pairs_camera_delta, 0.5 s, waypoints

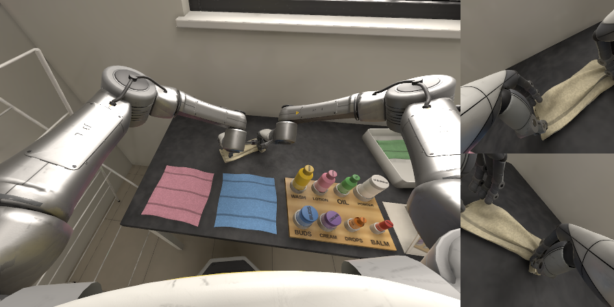R 158 -25 857, 1 61 79, -33 -74 58, 0, tips 19 53 131, 24 60 136, 6 62 136, -11 55 132. L -8 -14 820, -1 57 82, 32 78 -54, 38, tips 14 -24 134, 25 -77 135, 7 -79 136, -11 -77 131. Base. Head -4 52. Camera 693, 0 -61 -79

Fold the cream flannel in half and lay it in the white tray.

R: position x=+0 y=+1 z=+0 rotation rx=-0.1 ry=+0.0 rz=-0.1 grip=+1 thumb thumb_x=+2 thumb_y=+23 thumb_z=-12 index index_x=-2 index_y=-20 index_z=-10 middle middle_x=+0 middle_y=-11 middle_z=-6 ring ring_x=+0 ring_y=+0 ring_z=+0 | L: position x=+6 y=+8 z=-17 grip=-4 thumb thumb_x=+1 thumb_y=-2 thumb_z=-1 index index_x=+0 index_y=+1 index_z=-1 middle middle_x=+0 middle_y=+2 middle_z=+0 ring ring_x=+0 ring_y=+1 ring_z=+0 | base forward=+0 left=+1 turn_left=+0.0 | head pan=+0.4 tilt=-0.2
